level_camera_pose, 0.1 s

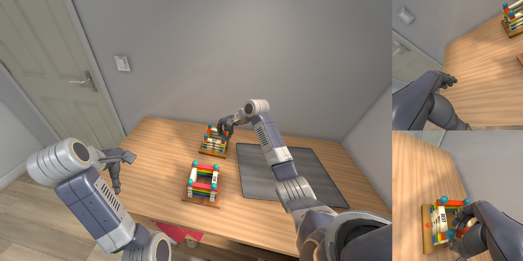R 140 492 555, 0 100 0, -58 0 82, 24, tips 15 27 124, 23 67 125, 6 65 125, -10 40 66, -21 39 60. L -243 423 289, 0 100 0, 13 0 -99, 96, tips 15 12 123, 21 -106 124, 4 -106 125, -13 -107 122, -28 -104 102. Base. Camera 626, 0 64 77, 100 0 0
R535623389500600500442500582024t500500500i500500500m500500500r500500500l500500500 L439606322500600500513500401096t500500500i500500500m500500500r500500500l500500500 B500500500

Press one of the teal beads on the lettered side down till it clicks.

R534621389500600500442500582017t500504500i500497500m500496500
